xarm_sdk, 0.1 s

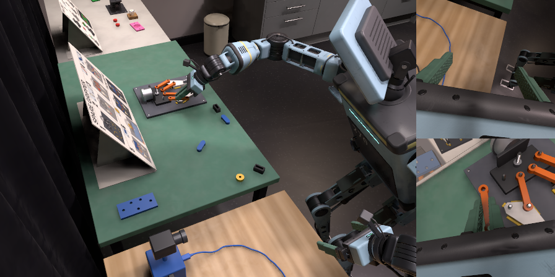R 697 -475 80, 70 -15 -70, -20 -98 0, 12. L 414 307 160, 18 -68 -71, -97 -26 0, 110. Base. Camera 861 646 938, -18 -69 -70, -97 24 1
right.set_servo_cartesian([696.8, -474.7, 80.0, -180.0, -45.8, -11.8])
right.set_gripper_position(91)
left.set_servo_cartesian([414.0, 307.0, 159.9, 179.7, -44.7, -74.8])
left.set_gripper_position(850)
base.move(0.0, 0.0, 0.0)

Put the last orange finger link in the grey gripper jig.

right.set_servo_cartesian([716.7, -515.2, 73.9, -180.3, -46.3, -12.6])
right.set_gripper_position(0)
left.set_servo_cartesian([414.2, 307.3, 160.2, 179.7, -44.8, -74.8])
base.move(0.1, -0.1, 0.0)
